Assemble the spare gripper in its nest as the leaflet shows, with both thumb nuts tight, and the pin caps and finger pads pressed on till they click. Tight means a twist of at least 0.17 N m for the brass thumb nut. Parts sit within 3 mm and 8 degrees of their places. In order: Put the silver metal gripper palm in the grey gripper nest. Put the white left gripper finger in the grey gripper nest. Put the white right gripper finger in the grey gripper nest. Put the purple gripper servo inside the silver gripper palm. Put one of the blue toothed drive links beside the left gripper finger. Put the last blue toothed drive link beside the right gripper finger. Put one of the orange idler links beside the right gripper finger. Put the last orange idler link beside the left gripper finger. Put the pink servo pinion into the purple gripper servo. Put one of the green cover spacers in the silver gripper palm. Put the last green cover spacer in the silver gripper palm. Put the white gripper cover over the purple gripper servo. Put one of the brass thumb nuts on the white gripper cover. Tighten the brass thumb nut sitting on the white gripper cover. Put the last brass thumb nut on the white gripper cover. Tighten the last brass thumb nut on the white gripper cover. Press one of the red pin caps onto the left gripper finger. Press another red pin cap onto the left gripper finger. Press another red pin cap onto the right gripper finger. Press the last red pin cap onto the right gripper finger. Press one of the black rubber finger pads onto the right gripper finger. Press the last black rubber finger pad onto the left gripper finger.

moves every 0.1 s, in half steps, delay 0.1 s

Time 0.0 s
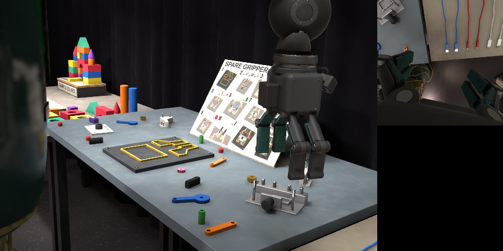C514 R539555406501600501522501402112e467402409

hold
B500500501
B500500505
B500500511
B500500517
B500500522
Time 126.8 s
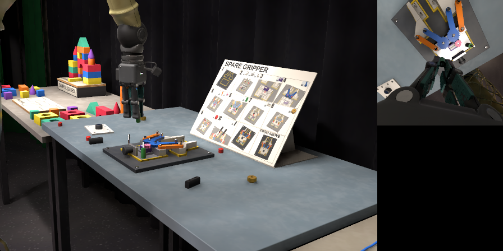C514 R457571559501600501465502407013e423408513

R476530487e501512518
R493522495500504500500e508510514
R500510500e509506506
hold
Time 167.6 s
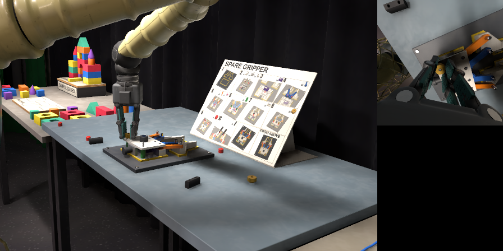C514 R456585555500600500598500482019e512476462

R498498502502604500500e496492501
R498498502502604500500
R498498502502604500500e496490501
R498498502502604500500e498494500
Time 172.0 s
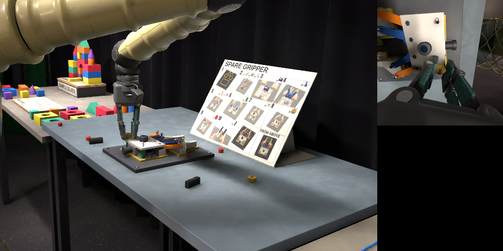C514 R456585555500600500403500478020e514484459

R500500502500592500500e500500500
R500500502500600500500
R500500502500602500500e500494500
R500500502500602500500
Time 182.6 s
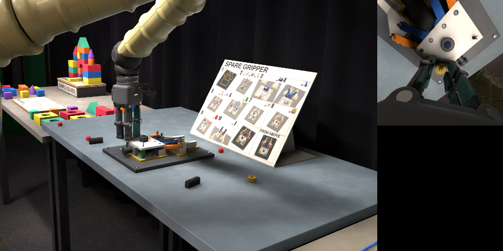C514 R456585555500600501454501411030e509471464

R498496500
R498480500
R502464498500496500500
R523448488500480500500e497486451
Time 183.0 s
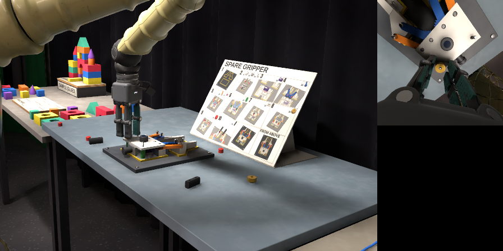C514 R456582555500600501454501411030e509470463

R545446474500462500500e500494423
R568464460500444500500e505514407
R580486454498432500503e509532404
R582496452498428500500e505536407
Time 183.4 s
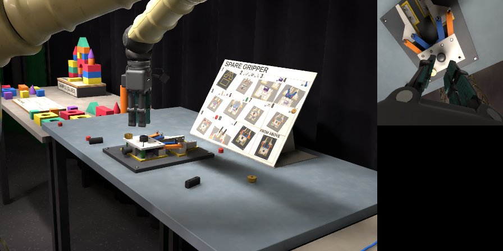C514 R467573548500600501485501401030e509469448

R584500450498426500503e500534411
R585500448498426498500e497534414
R584500450500426498500e494532420
R584500452498426498500e493534426
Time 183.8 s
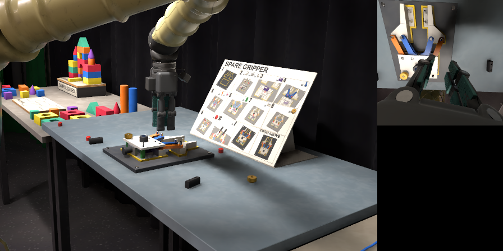C514 R485573537500600501540501408034e510477428

R584500452498426498500
R584502450498426498500
R584500450498428498503
R584500450498426498500e487530447
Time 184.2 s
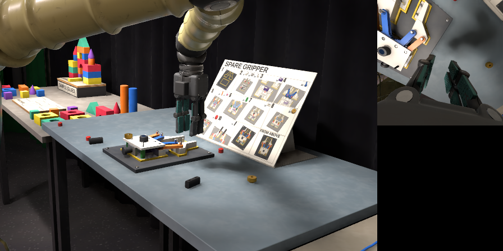C514 R504573527500600501583501444034e507484412

R584500452500426498500e487534449
R584502450500426500500e486528453
R584500450498426498500e488524463
R584502450498426498500e490522468
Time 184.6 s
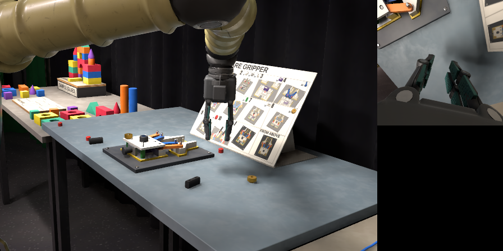C514 R523573516499600501600501496037e504490400

R580510452498428498503e491522472
R573534458500436498500
R559558466500448498500
R532570481498470498500
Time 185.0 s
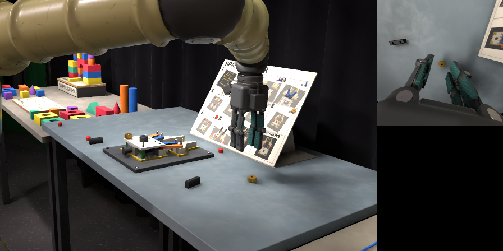C514 R540578506499600501589500545040e503495394

R509564494498488498500
R500544502
R498526502
hold
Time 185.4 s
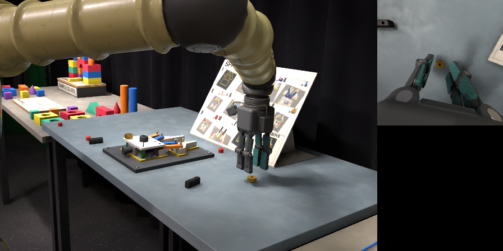C514 R543590504500600500585500553040e504498395

R498504502
hold
hold
hold
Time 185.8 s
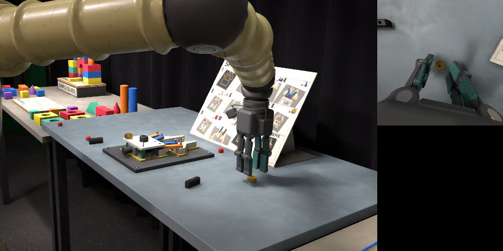C514 R543591504500600501585500553040e504498395

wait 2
R500512500
R502526498500500502500e504514503
R502530498
R500522498
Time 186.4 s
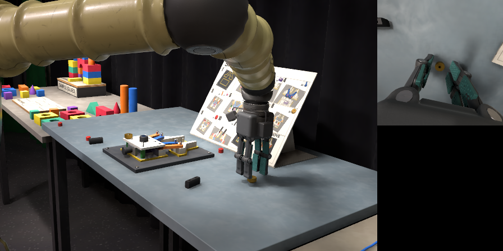C514 R543594504500600500585500553040e504500396

R498510500
hold
hold
R498500502500500500490
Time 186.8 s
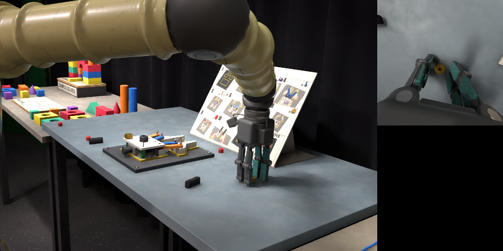C514 R543597504499600500585500553040e505501397

hold
hold
hold
R500498500500500500470
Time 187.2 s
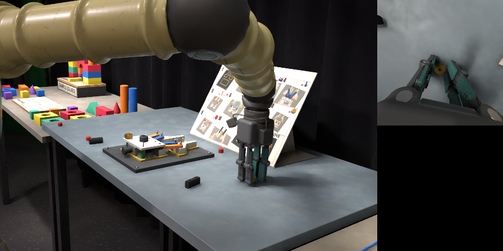C514 R543597504499600500585500553030e505501397

hold
hold
hold
hold
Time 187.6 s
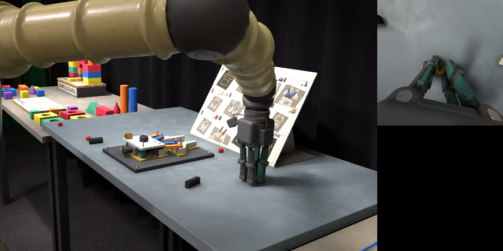C514 R543597504499600500585500553019e505501397

hold
R500482502
R500460502
R498426502
R493404503500494500500
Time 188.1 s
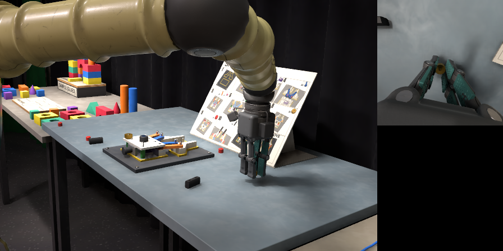C514 R543591504499600501585500553019e504499396

R469402513500472500500e490480488
R443420524498450502500e496482499
R427454533498436502500e503486509
R418482538500428502500e505488515
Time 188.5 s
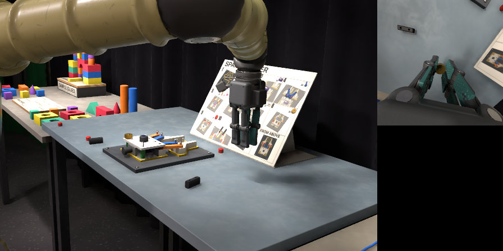C514 R535572507500600501568500573019e502495393

R416496538500424500500e507490518
R416498536500424500500e508488522
R416498538500426502500e511488528
R416500538500426502500e513490531
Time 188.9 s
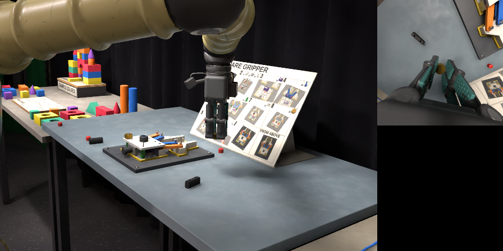C514 R517571515500600500519500598019e504492397

R416500538500426502500e514488535
R416500538500426502500e515486541
R416498538502426500500e513484543
R416498538502426500500e512484545
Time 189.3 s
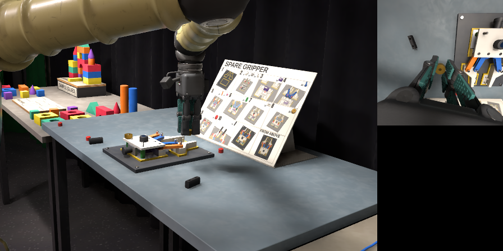C514 R499572523500600499464501593019e507489405

R416498536500426502500e515484552
R418500536500428502500e514482557
R422502537502430500500e514488559
R427506533502436500500
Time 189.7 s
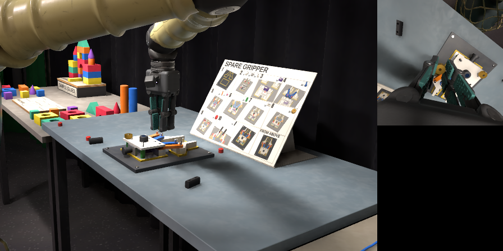C514 R481572531501600500420501560019e510485417

R440518526500448502500
R456530518500462502500
R475528512502480500500
R491520503502494500500
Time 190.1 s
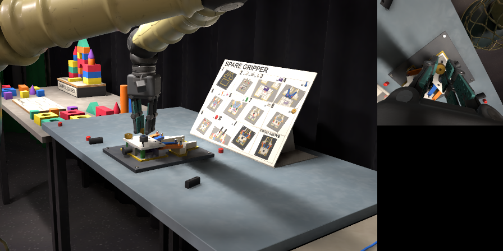C514 R469576536501600500404501528019e512484429

R500512500
R500506500500500500500
hold
hold
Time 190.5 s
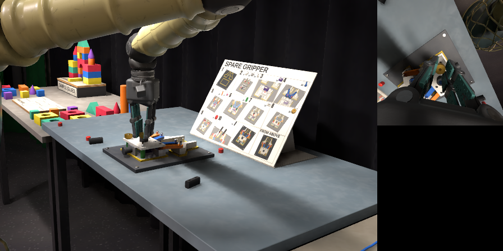C514 R469579536501600500404500527019e513485430

hold
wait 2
R500502500
R498504498
R499506496498500500500
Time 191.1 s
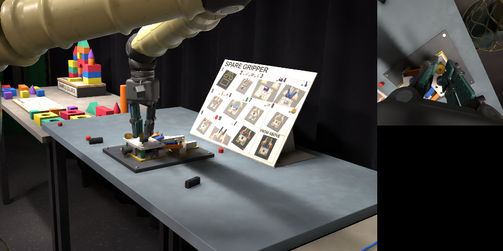C514 R469579536501600500404500527019e513485430

R498506498e502508502
R500508502
R500508502
R500508500
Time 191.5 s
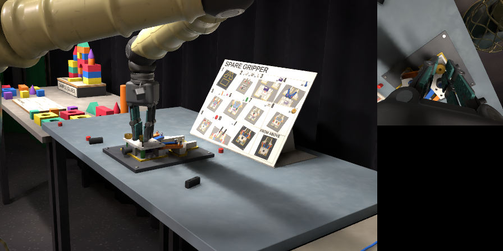C514 R469581536501600499404501527019e513486431

R498508500
R498508500
R500508500
R500508500
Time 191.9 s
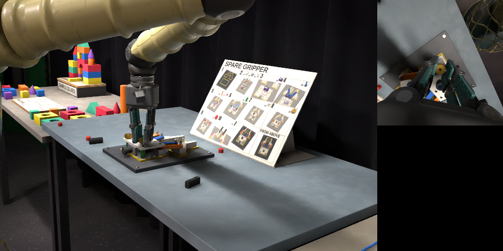C514 R469583536501600499404501527019e513487431

R500508500
R498506500
hold
hold
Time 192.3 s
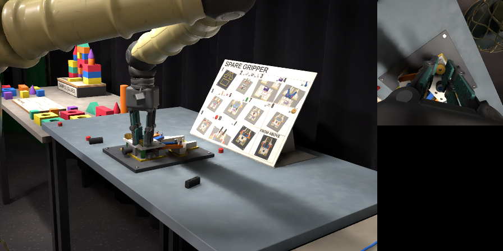C514 R469584536501600499404501527019e513487432

R500502502500542500500e502506500
R500502502500586500500
R500502502500600498500e502500500
R498502502500602498500
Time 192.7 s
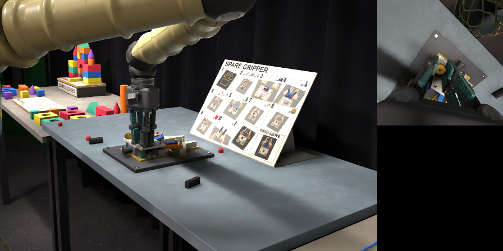C514 R469584536500600499422501563019e513487432

R498502502500604498500e502500498
R498502502500604498500
R500502502500602500500
R500502502500602500500e500498502
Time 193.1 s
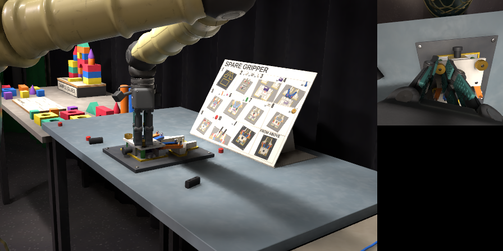C514 R469584536500600499488501599019e513487432

R498502502500602498500
R500502502500604498500e500498502
R500502502500604500500
R500502502500602500500e500500502
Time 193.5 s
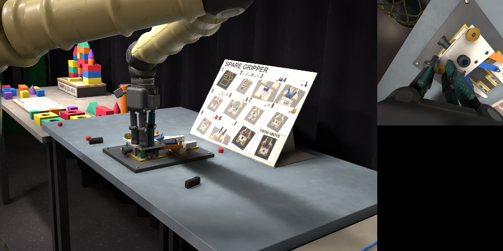C514 R469584536500600499553501585019e513486432

R500502502500602500500e502504498
R500502502500602500500
R500502502500602500500e500498502
R500502502500602498500
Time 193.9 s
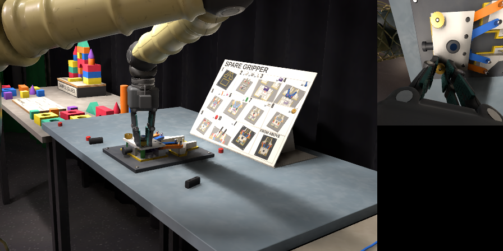C514 R469584536500600499599501515019e513486432

R499502504500602498500e500498502
R499502504500602500500
R499502504502602500500e501502496
R497502504502602498500
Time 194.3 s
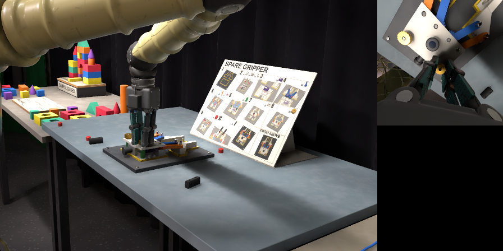C514 R469584536500600499582500442019e513485433

R497502504500602500500e502502500
R497502504500602500500
R497502504502602500500e498496500
R497502504502604500500e498496500
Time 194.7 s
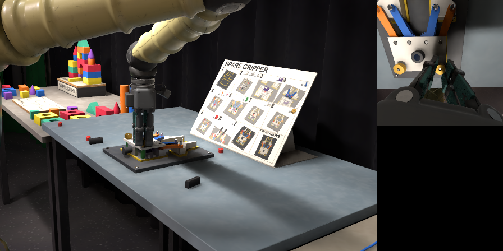C514 R469584536500600500519500402019e513484433

R497500504500602500500e499498504
R497500504500596498500
R497500504502560498500e500500502
hold
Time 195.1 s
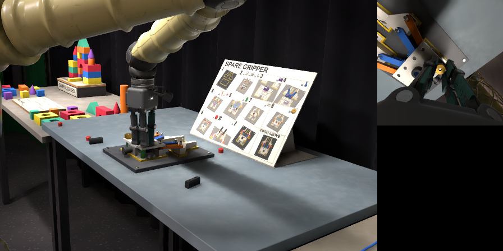C514 R469584536501600500450500413019e512483433

hold
hold
R500500502500500500500
hold
hold
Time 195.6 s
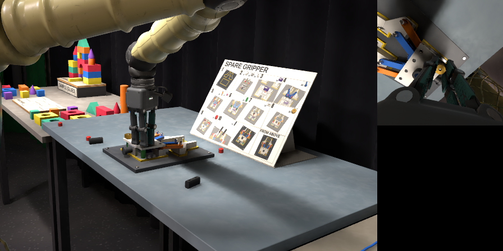C514 R469584536501600500447500415019e513483433

hold
R500500500
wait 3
R498500502500460500510
R497500504500420500500e502504500
R497500504500404500500
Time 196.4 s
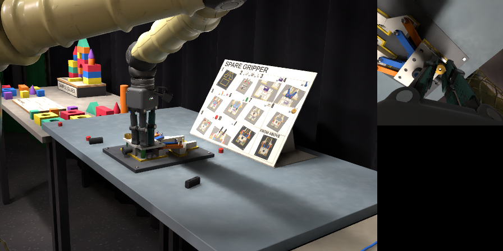C514 R469584536501600500457500410021e512483433

R500500502500402502500e500504500
R500500500500400502500e501508496
R500500500500400500500
R500500500500400500500e502504500
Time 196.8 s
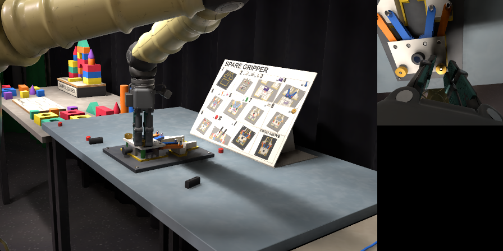C514 R469584536500600500529500404029e513484433

R498500500500400500500
R498500500500400500500e503508496
R500500500500400500500
R500500500500400500500e500504500
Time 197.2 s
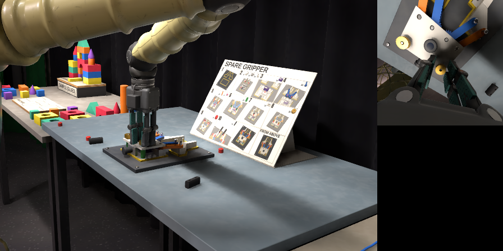C514 R469584536500600500587500450029e513485432

R500500500500400498500
R498500500500400498500e500502502
R498498500500402500500e500504498
R500500500500402500500e500504498
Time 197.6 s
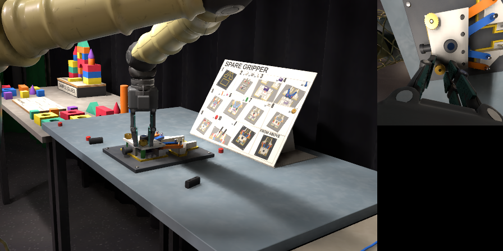C514 R469584536500600500597500524029e513485432

R500500500500400500500e500502498
R498498500500400500500e500504498
R498498500500400500500
R500500500500400500500e500502500
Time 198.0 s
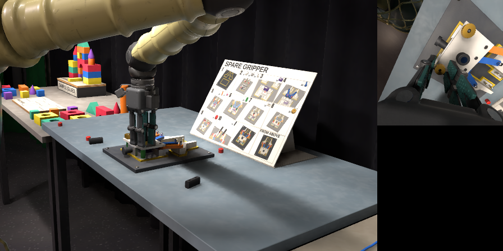C514 R469584536500600500555500584029e513486432

R500500500500400500500e500506498
R500500500500400500500e500506498
R500500500500400500500e500504500
R500500500500400500500e500502500
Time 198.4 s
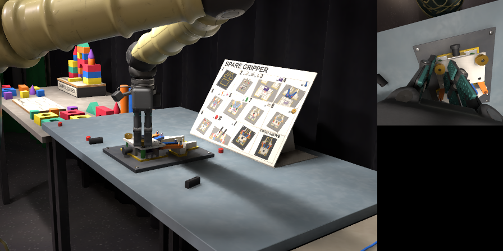C514 R469584536500600500482500598029e513487432

R500500500500400500500e500502500
R498500500500400500500e500504500
R498500500500400500500e500504500
R500500502500402500500e502508498
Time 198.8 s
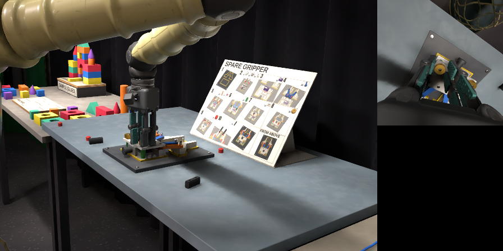C514 R469584536500600500419500559029e513487431

R500498502500402500500
R500500500500418500471
R498500500500458500500e500502500
R498500500500508500500
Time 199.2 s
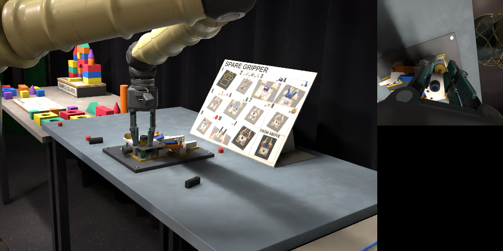C514 R469584536500600500400500493023e513487431

R498500500500556500500e500502500
R498500502500588500500
R500500502500598500500e500498502
R500500502500600500500
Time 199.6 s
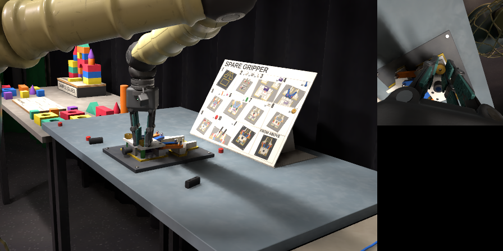C514 R469584536500600500403500526019e513488431

R500500502500600500500e500500500
R500500502500600500500
R500500502500600500500e500498502
R498500502500600500500e502504498
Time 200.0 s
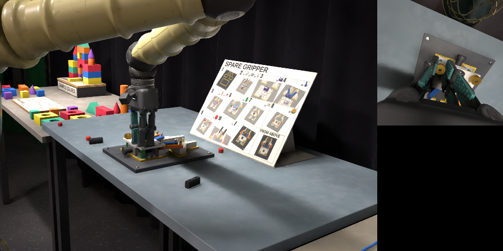C514 R469584536500600500447500585019e513487432

R498500502500600500500
R498500502500598500500e500496502
R498500502500600500500
R498500502500602500500e500498502
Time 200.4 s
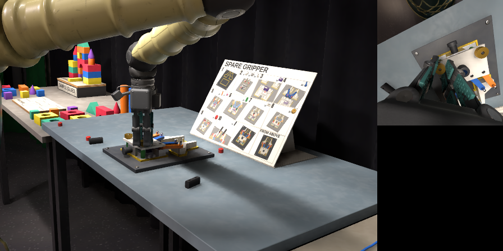C514 R469584536500600500519500598019e513487432

R498500502500602500500
R498500502500604500500e500498502
R498500502500604500500e500500502
R498500502500604500500e500500502
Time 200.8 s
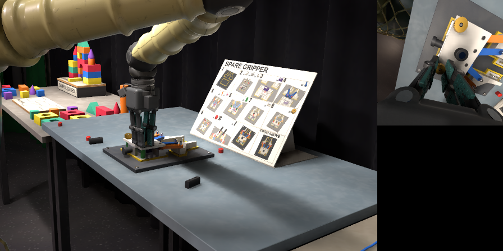C514 R469584536500600500582500557019e513486432

R498500502500604500500e500500502
R498500502500602500500
R497500504500600500500e502500502
R497500504500600500500
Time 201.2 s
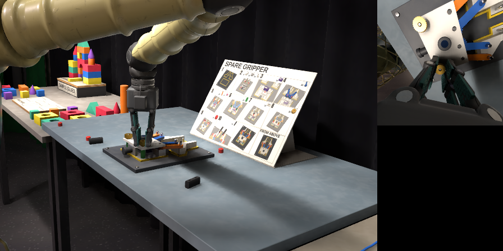C514 R469584536500600500598500482019e513485432

R497500504500600500500e500496502
R497500504500598500500e500500500
R497500504500598500500
R497500504500600500500e502500502
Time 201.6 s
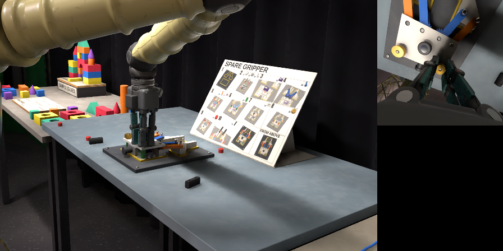C514 R469584536500600500560500420019e513485432

R497500504500600500500
R497500504502600500500e500500498
R497500504502598500500
R497500504500592500500e499496504
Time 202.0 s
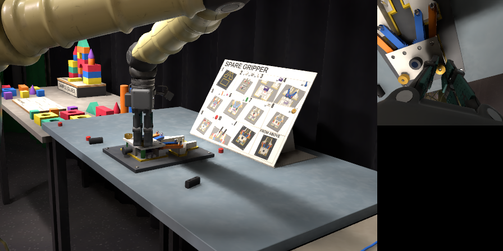C514 R469584536500600500489500401019e513484432

R497500504500558500500
hold
hold
hold
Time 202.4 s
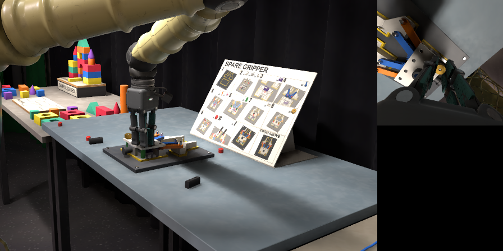C514 R469584536500600500447500415019e513483433

R500500502500500500500
hold
hold
hold
R500500500500500500500
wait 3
R498500502500458500510
R497500504500418500500e502502500
